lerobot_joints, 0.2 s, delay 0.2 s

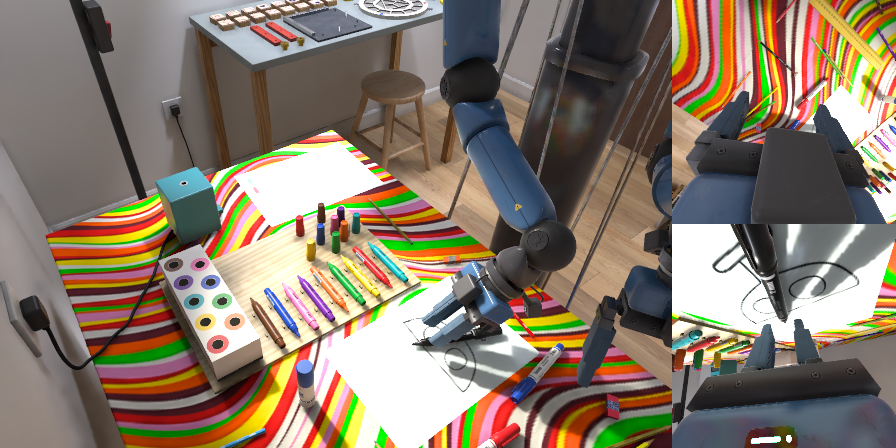R joints -54 12 65 -40 -83 101, 431 26 42, 49 -42 -76, 64 77 0, 29. L joints 7 6 119 -3 -105 7, 507 281 250, 34 9 -94, 26 -97 0, 94. Torso joints 751. Base. Camera 905 205 711, -57 -47 -67, -64 77 0
{"right_j1.pos": -54.2, "right_j2.pos": 11.9, "right_j3.pos": 65.4, "right_j4.pos": -40.3, "right_j5.pos": -83.2, "right_j6.pos": 101.3, "right_grip.pos": 31, "left_j1.pos": 7.4, "left_j2.pos": 5.8, "left_j3.pos": 119.0, "left_j4.pos": -2.7, "left_j5.pos": -104.6, "left_j6.pos": 6.6, "left_grip.pos": 100, "t1.pos": 751.5, "forward.pos": 0.0, "left.pos": 0.0, "turn_left.pos": 0.0}

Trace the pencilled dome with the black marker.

{"right_j1.pos": -54.1, "right_j2.pos": 13.6, "right_j3.pos": 58.7, "right_j4.pos": -40.8, "right_j5.pos": -79.3, "right_j6.pos": 104.5, "right_grip.pos": 31, "left_j1.pos": 7.4, "left_j2.pos": 5.7, "left_j3.pos": 119.0, "left_j4.pos": -2.7, "left_j5.pos": -104.5, "left_j6.pos": 6.6, "left_grip.pos": 100, "t1.pos": 751.5, "forward.pos": -0.1, "left.pos": 0.1, "turn_left.pos": 0.0}
